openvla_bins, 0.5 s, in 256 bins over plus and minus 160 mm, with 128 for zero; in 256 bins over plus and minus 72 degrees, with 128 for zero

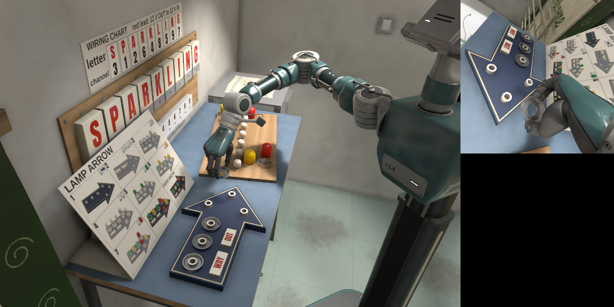R -30 54 1113, -3 84 54, -55 44 -71, 47, tips 15 15 124, 24 77 126, 6 76 125, -10 42 56, -22 42 51. Base. Camera 758, 3 -83 -55

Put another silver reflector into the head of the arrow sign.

100 185 89 128 126 127 85 128 128 128 128 128 128 128 128 128 128 128 128 128 128 128 128 128 128
